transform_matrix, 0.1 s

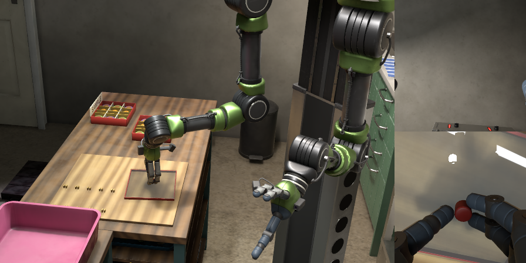R 358 -345 38, 0 0 -100, 26 97 0, 13, tips 0 -15 146, 12 15 147, -12 15 147. L 531 384 363, 94 34 0, 0 0 -100, 126, tips 0 75 145, 12 -74 147, -12 -74 147. Base. Camera 1175 1027 1023, -53 -72 -45, -81 58 3
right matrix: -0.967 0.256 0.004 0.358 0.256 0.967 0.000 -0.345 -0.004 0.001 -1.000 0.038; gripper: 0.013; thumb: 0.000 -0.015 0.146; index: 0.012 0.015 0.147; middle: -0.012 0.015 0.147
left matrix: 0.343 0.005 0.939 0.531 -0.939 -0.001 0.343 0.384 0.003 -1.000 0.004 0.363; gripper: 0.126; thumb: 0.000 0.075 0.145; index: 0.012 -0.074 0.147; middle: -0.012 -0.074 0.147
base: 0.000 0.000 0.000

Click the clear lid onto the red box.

right matrix: -0.967 0.257 0.004 0.358 0.257 0.967 0.000 -0.345 -0.004 0.001 -1.000 0.038; gripper: 0.000; thumb: 0.000 -0.011 0.146; index: 0.012 0.010 0.147; middle: -0.012 0.009 0.147
left matrix: 0.343 0.005 0.939 0.531 -0.939 0.000 0.343 0.384 0.002 -1.000 0.004 0.363
